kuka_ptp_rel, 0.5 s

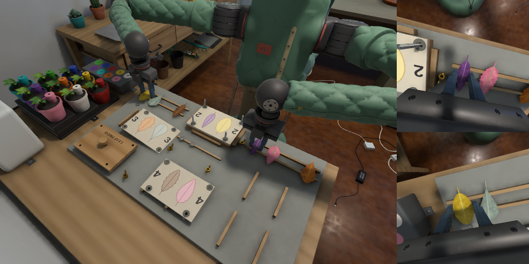R joints 101 89 -96 136 93 -93 58, 491 -446 30, 0 0 -100, 19 98 0, 45. L joints 104 37 -100 125 98 -82 76, 585 44 30, 0 0 -100, 18 98 0, 25. Torso joints 456. Camera 1068 39 598, -60 -26 -75, -40 92 0

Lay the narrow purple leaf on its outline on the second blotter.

R: PTP_REL {A1 3.22, A2 -1.69, A3 4.94, A4 -0.80, A5 6.28, A6 -5.33, A7 -14.11}
R: GRIP(44.2)
L: PTP_REL {A1 3.84, A2 -1.83, A3 3.23, A4 -1.38, A5 5.81, A6 -2.60, A7 0.43}
L: GRIP(23.8)
